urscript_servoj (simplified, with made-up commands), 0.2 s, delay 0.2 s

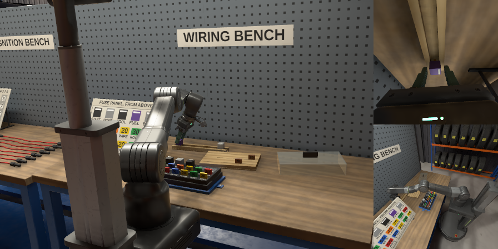R joints -20 84 8 25 82 -77, 807 308 47, -4 43 -90, -100 -8 0, 43. Torso joints 541. Base. Camera -820 -650 659, 84 47 -27, 47 -88 -6
servoj([-0.3484, 1.4578, 0.1457, 0.4356, 1.4259, -1.3437])
rq_move(156)
set_torso([0.541])
set_base([0.000, 0.000, 0.0000])

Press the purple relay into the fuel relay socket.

servoj([-0.3492, 1.4581, 0.1643, 0.4340, 1.4004, -1.3475])
rq_move(209)
